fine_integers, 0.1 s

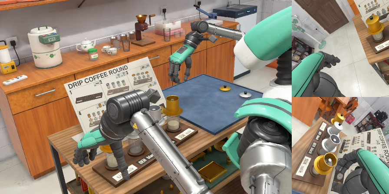R 495 -144 219, 1 1 -100, 38 93 1, 26, tips 15 26 125, 24 67 125, 6 67 126, -10 40 66, -21 39 59. L 349 447 243, 0 0 -100, -100 1 0, 96, tips 15 12 123, 21 -106 124, 4 -106 125, -13 -107 122, -28 -104 102. Base. Camera -84 818 685, 56 -70 -43, -80 -60 -7
49492,-14365,21853,6014,30744,108,2585,1475,2615,12467,2418,6663,12530,586,6736,12576,-951,4044,6631,-2140,3944,5915,34948,44687,24328,-22103,22304,-60,9600,1512,1201,12308,2106,-10571,12421,400,-10626,12528,-1251,-10685,12157,-2813,-10442,10219,0,0,0

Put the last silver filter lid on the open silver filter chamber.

48229,-19814,21825,7635,30446,33,2584,1490,2659,12465,2416,6670,12528,583,6692,12573,-952,4047,6645,-2109,3948,5844,34945,44682,24326,-22097,22297,-48,9600,1512,1201,12308,2106,-10571,12421,400,-10626,12528,-1251,-10685,12156,-2813,-10442,10219,-2,0,0
